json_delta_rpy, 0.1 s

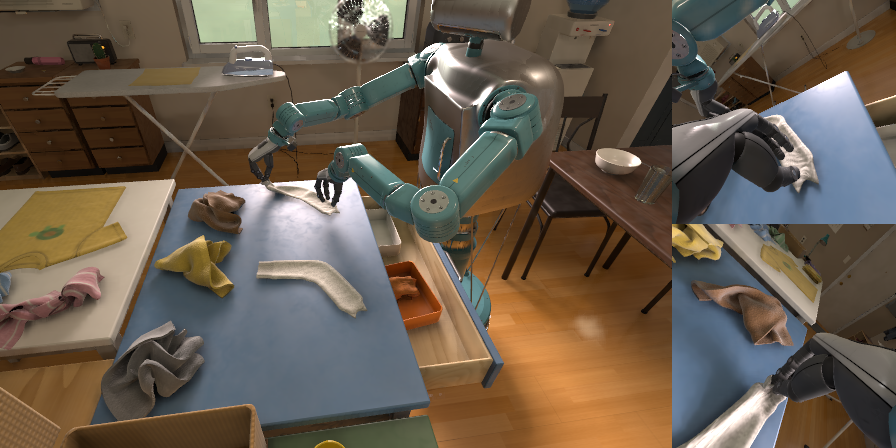R 680 -85 169, -2 0 -100, 100 -7 -2, 0, tips 13 42 124, 22 47 125, 4 50 126. L 481 48 156, 1 -1 -100, -49 87 -2, 23, tips 14 -28 124, 22 -66 127, 3 -65 126. Base. Camera 608 936 785, -13 -77 -63, -99 16 1

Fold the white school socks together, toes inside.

{"left": {"position": {"x": 0.4, "y": 0.0, "z": -3.5}, "thumb": {"thumb_x": 1.2, "thumb_y": -1.0, "thumb_z": 0.1}}}
